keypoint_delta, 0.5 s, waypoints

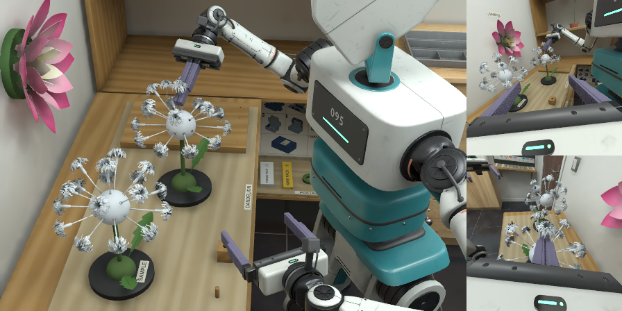R -132 851 1377, -32 52 -79, -93 0 38, 1. L 57 861 903, -39 17 90, 92 0 40, 128. Base. Camera 1924, 1 60 80, 100 -1 0

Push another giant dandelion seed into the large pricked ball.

R500500500512500495488500505 L500500500500500500500500501 B500500500
